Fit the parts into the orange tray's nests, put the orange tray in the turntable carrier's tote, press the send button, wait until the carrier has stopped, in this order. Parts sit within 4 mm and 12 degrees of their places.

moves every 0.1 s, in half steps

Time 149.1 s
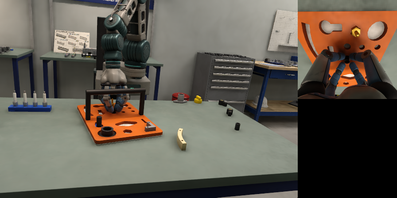C517 R470579464509598481594485470024t500478657i521500657m500521657r478500657e479461521

Rt500497501r497500500
Ri503500501
Ri503500501
Rt500498501i502500501
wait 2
R496484505e513502518
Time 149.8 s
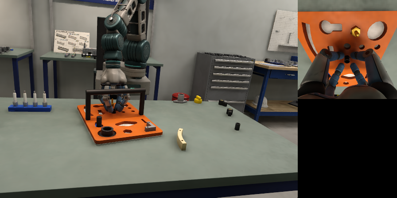C517 R470579464509598481594485470032t500475657i526500657m500526657r474500657e479461521

R494462510e524498539
R493434516i500500501e530494559
R496416516t500501500i499500500e533492567
R519398508503500501500e538494571
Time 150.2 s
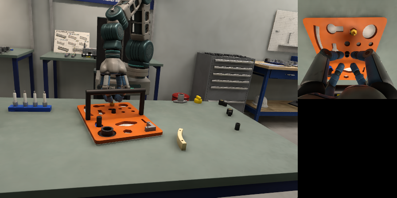C517 R469567467509598481594485470033t500473658i527500658m500526657r474500657e485460532

R547390500
R581404496503500498500
R607432492502502496500
R627464490502502496500
